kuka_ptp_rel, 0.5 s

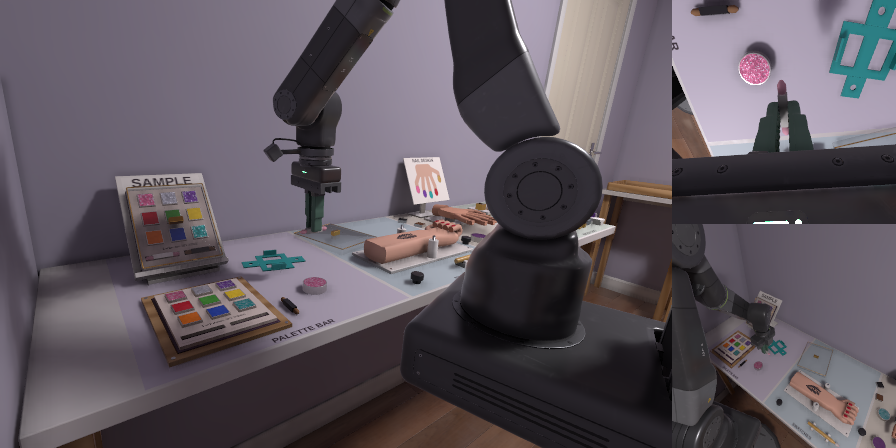R joints -7 31 108 -1 41 -65, 445 -23 121, 0 -1 -100, 95 -30 0, 8. Torso joints 476. Base. Camera 3 514 318, 56 -78 -27, -80 -59 5

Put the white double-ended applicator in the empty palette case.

PTP_REL {A1 -17.43, A2 2.86, A3 -0.17, A4 0.06, A5 -2.64, A6 17.39}
GRIP(5.4)
